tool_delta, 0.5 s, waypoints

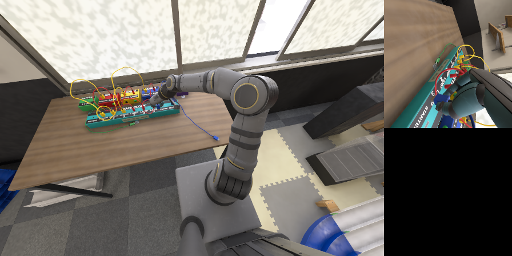R -181 520 466, -7 92 37, -99 -1 -17, 4, tips 14 29 104, 13 53 105, 5 38 53. Base. Camera 625, 0 85 53, 100 0 0

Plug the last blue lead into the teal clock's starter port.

R464482538498482495496t500508498i501492498m500500500 B500500500
